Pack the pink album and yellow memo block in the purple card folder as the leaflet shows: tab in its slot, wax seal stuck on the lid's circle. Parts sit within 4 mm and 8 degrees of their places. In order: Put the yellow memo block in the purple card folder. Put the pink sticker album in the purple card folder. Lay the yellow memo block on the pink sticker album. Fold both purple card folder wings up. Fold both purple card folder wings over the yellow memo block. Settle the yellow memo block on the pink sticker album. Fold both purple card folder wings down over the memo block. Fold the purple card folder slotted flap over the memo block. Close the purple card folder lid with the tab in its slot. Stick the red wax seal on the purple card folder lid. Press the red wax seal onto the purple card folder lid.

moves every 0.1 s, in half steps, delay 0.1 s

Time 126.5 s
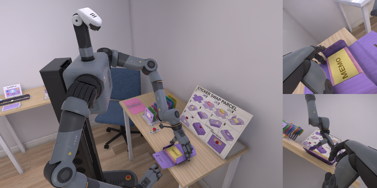C531 R506710396550562560554423534017t517523608i526570609m506544575r487540566e415634351 L544706432495600498446499584096t517530614i532365606m506398622r483401621e505602517

Lm500503503
Lt500501499m500506504
Lm500507504
Lt500499500m500508504
Lt500499501m500509503
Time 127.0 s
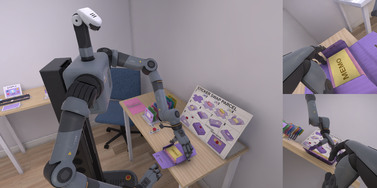C531 R506710396550562560554423534017t517523608i526570609m506544575r487540566e414634351 L544705432496600498446499584096t516532612i532366606m506399625r483401621e505602517

Lt500498502m500510501
Lt500497502m500507499
Lt500498501m500503498
R503500501 Lt500501500m500498497
R508510503502500499500 L497508503t500502499m500497497
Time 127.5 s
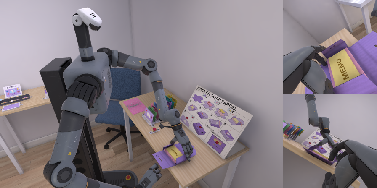C531 R506710396550562560554423534017t517523608i526570609m506544575r487540566e414634351 L544706432496600498446500584096t516529614i532366606m506402625r483401621e505602518

R513522505 L499508503m500497497
R518528505503498497500 Lt499506496m500497499
R517528503 Li500503502m500498502
R512518501501500497500 Lt499504497i499505504m500503503
Lm500507504
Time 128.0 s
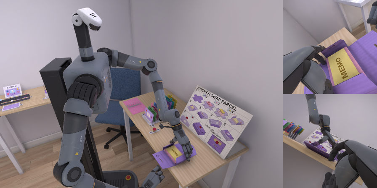C531 R510716397551560561552421533017t517523608i526570609m506544575r487540566e420639355 L544706432495600498446499584096t516531613i532368607m506400623r483401621e505602517

L498506501t500501499m500507504
Lt500499501i500501501
Lt500497502m500504503
Lt500498501i499504503m500501501
Lt500499501i499507506m500498499
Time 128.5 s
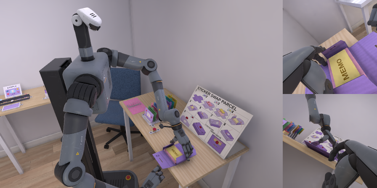C531 R510716397552560561552421533017t517523608i526570609m506544575r487540566e421640356 L545705431496600497446500584096t516531613i532371610m506404627r483401621e505603518

L497512503t500499501i499507505m500495496
Lt500498502i499506505m500493496
Li499506504m500493496
Lt500501499i499506504
Lt499505497i499508505m500498501
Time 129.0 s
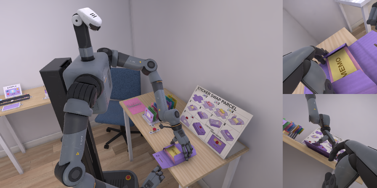C531 R510716397552560561552421533017t517523608i526570609m506544575r487540566e421640355 L544706432495600498446499584096t517524617i531380617m506397622r483401621e505603518

Lm500505504
Lt500502499i500503501m500507504r500499500
Li501494496m500507504
Lt500502498i501493496m500508504
Lt500503497m500510503
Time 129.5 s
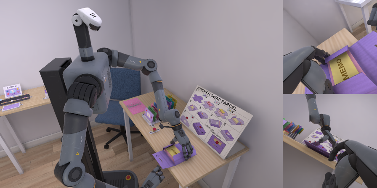C531 R510716397552560561552421533017t517523608i526570609m506544575r487540566e421640355 L545706431496600498446500584096t516528615i530385620m506398625r483400621e505603517

Lt500503498i501493496m500511501
Lt500500501m500511500
Lt500499501i501494496m500508499
Lt500498502i500499500m500505499
Li500502501m500503498
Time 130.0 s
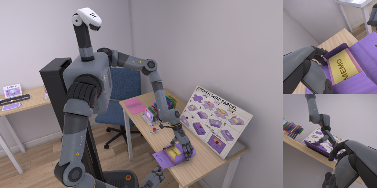C531 R510716397552560561552421533017t517523608i526570609m506544575r487540566e421640356 L545706431496600497446500584096t516528615i531378616m506402625r483400621e505603518

Lt500501499m500502498
Lt499506496i499504502m500501499
Li499504502
Lt500501499i500504502m500499502
Li499505503m500501503
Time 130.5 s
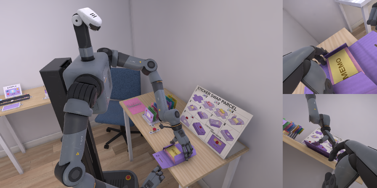C531 R510716397552560561552421533017t517523608i526570609m506544575r487540566e421640355 L544706432496600498446499584096t516529614i530382617m506402623r483400621e505603517

Lt500499501i499506504m500503503
Lt500500501i499506503m500502503
Lt500501500i500499500m500500502
Lt500502498i501491495m500498501
R505502502 Li501493496m500496500
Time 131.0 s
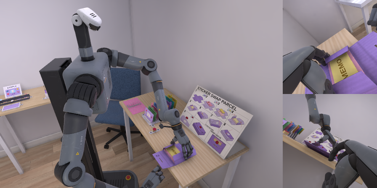C531 R510716397552560561552421533017t517523608i526570609m506544575r487540566e421640356 L544705432496600497446500584096t516526616i530388621m506403626r483400621e505603518

R511502506 Li501493497m500494498
R516500506 Li501494496m500494497
R516496506499500503500 Lt500499501i501494496m500493497
R513488505495500509500
R513474505489500516500 Li500501501m500498500
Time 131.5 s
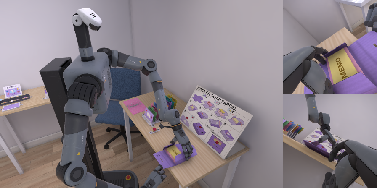C531 R513715398551561561553422534016t517523608i526569609m506544575r487540566e422640356 L545706432496600498446499584096t516530613i531377614m506397623r483400621e505603518

R513462505484500523500 L497504499501502502500t500499501i499506504m500504503
R517460508480500529500 Lt500498502m500507504
R522460510479500531500 Lt500499500i499508504m500507504
R525464511480500533500i500503501 Lt500502499i499507504m500510503
R532470514478502534500 Li500504502m500513502
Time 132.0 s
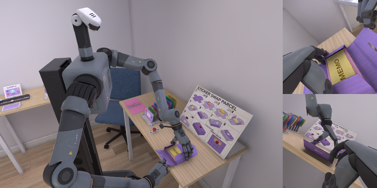C531 R515706400534579551568442544016t517523608i526568608m506544575r487540566e419630346 L545706432496600498446500584096t516528615i530383618m506398626r483400621e505602517

R536474517478502534500 Lt500502499i500500501m500514500
R537476519481500530500i500502501 Li501495497m500511500
R539478520486500522500 Li501491495m500507499
R542484521490500513500 Lt499503498i501491494m500504498
R543492523497500503500 Lm500501498
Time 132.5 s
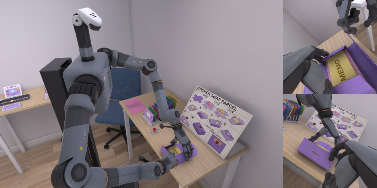C531 R525700404513592537580469551017t517523608i526571609m506544575r487540566e434617336 L545706432496600497446500584096t516529614i531380617m506403625r483400621e505603518

R540504522504502500500 Lt499503498i500499500m500499499
R534516522513508501500i500499500 L495506502t500503498i500501501m500497500
R529522520514508498500 L496506500i500502501m500496502
R522522514510504493500 Lt500503498m500498502
R517520510506502493500 Lm500500503
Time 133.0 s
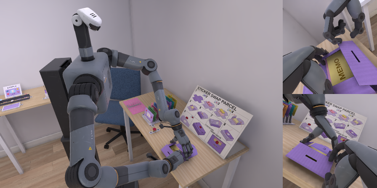C531 R534702410515589543582465545016t517523608i526568608m506544575r487540566e442623340 L545706432496600498446500584096t516531613i531380616m506402624r483400621e505603518

R513520505502502495500i500503501 Lt500501499
R508514503501500497500 Lt499500500m500498502
Ri500503501 Lt500499500m500496501
Rt499499501 Lt500499501m500496500
R503510501 L496510500m500496499
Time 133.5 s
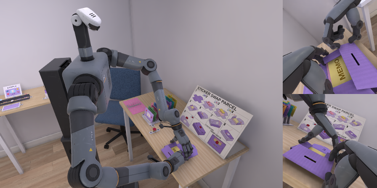C531 R536704411518588545581461544016t518524607i526569608m506544575r487540566e442628343 L545706432496600498446500584096t515531612i531380617m506401626r483400621e505603518

Ri500503502 Lm500496498
R500506500498502505500t499499502
R497502499491504515500 Lm500498499
R493498499487504521500t499498502 Lm500499500
R493498499488504523500t500499500 Lt500502499m500501501
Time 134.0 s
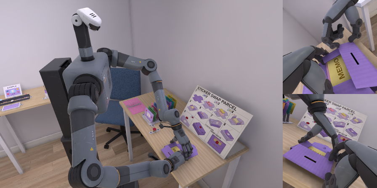C531 R535704410513590541584468544017t517523608i526570609m506544575r487540566e443626342 L544706432496600498446500584096t515530614i531380616m506399623r483400621e505603518

R492502497494504516500 Lt500502498m500502503
R494504496497504503500 Lm500504504
R493506494501504497500i500500501 Lt500502498m500505504
Ri500499501 Lt500500501
L496510500t500499501m500502500
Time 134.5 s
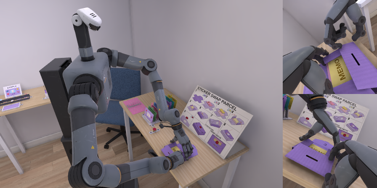C531 R533704410508592538588475541019t517522608i526572610m506544575r487540566e445622339 L545705432496600497446500584096t515532612i531380616m506402626r483400621e505603518

Rt500501500i500498500 Lm500501498
R503504501 Lt500501499m500498497
Ri500498499 Lt500498501m500497497
Rt500499499i500500499 Lm500498498
R497504499502500495500t500494500i500506500
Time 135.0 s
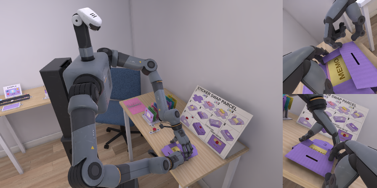C531 R533704410508592538587475541017t517523608i526570609m506544575r487540566e444623340 L545706432496600498446500584096t516530613i531380616m506400623r483400621e505603518

R495506498508500483500i501507500 Lm500500502
R495508498511502475500i501507500 Li500501501m500503503
R497510499514504472500i500505500 Li499503502m500507504
R502510499514504472500 Lt500498501i500501500m500507504
R502510499512504473500 Lt500499501
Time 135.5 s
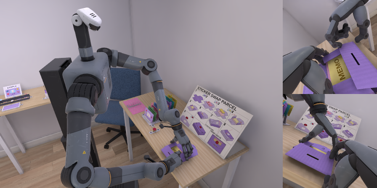C531 R533705410525585546582456537026t517517608i527577608m506544575r487540566e433632346 L545706432496600498446500584096t516529614i530381617m506401625r483400621e505602517

R502508499507504482500 Li500498499m500505502
R502504499503502492500i500501501 Lt500503498i501494496m500502500
R502504499i500500501 L495512502m500500498
Lt500502499i500497498m500497497
Ri500499501 Li500499500m500496496
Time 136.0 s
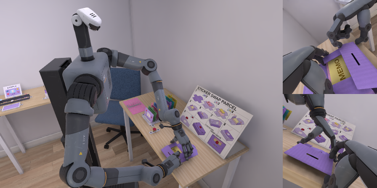C531 R533706410535580549577446534027t517517608i527578609m506544575r487540566e427638353 L545706432496600497446500584096t516530613i531380617m506401625r483400621e505603518

Li501497498
Rt500503500i500498500 Li501496497m500498499
R503506501501500497500t500509500i499492500 Li500499499m500500502
R503506503502500495500t500512500i499488500 Li500501501m500506504
R505506502500498500500i499488500 Li500503502m500507504
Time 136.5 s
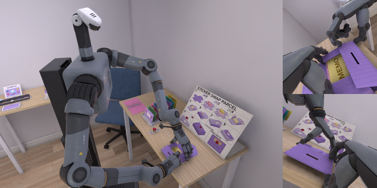C531 R533706410536579549576445534021t518520608i526573609m506544575r487540566e427638353 L544706432496600498446499584096t516528615i531377615m506399623r483400621e505603517

R511504504497496508500t500500499i500499499 Lm500507504
R513502505496496511500m500500498r500500499 Lm500507504
R513500505496498511500r500501498 Lm500504502
R511498504496496511500t500505500i500499501m500500498 Lm500501500
R511498504495494509500 Lm500498498
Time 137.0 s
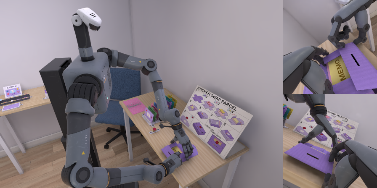C531 R534706410529583548579452537018t518521607i526567607m506544573r487541565e431636350 L545705432496600497446500584096t516528615i531380616m506404627r483400621e505603518

R513500505495496509500 Lm500495496
R513502505496496506500t500504499m500500499r500500499 Lm500494496
R511502504496496506500 Li500503502m500493496
R510504502496496506500 Li499506504m500494498
Li499506504m500495501r500501500
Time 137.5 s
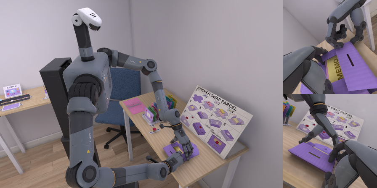C531 R535705411521587545581458542013t518524607i526565607m506544572r487541564e438632346 L545706433496600498445500584096t516528615i531375614m506399622r483400621e505603518

R506504499 Li499509506m500501503
L491506495i499510506m500506504
Lm500507504
hold
Li499507504
